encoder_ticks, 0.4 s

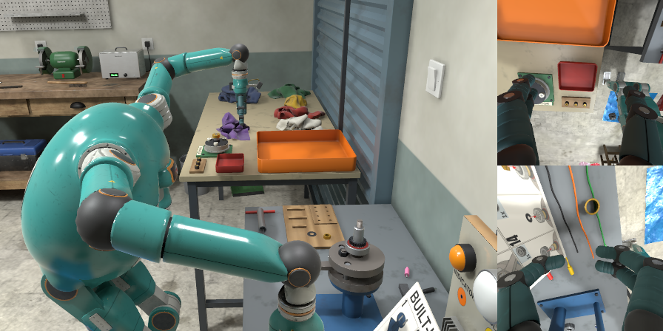R joints 80 102 -71 81 -74 75 13, 460 -574 91, 0 1 -100, -97 25 0, 40, tips 0 -29 129, 12 28 130, -12 28 131. L joints 125 122 -87 109 -72 100 -75, 362 499 252, 1 -1 -100, 0 -100 1, 126, tips 0 75 145, 12 -74 147, -12 -74 147. Torso joints 398. Base. Camera 392 -1140 726, -1 92 -38, 100 0 -2
2961,3210,1244,2974,1205,2904,2201,40,0,-29,129,12,28,130,-12,28,131,3469,3432,1056,3284,1224,3181,1193,126,0,75,145,12,-74,147,-12,-74,147,398,0,0,2048

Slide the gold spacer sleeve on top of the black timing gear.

2879,3240,1212,2912,1270,2828,2080,40,0,-29,129,12,28,130,-12,28,130,3469,3431,1056,3284,1223,3181,1194,126,0,75,145,12,-74,147,-12,-74,147,398,0,0,2048
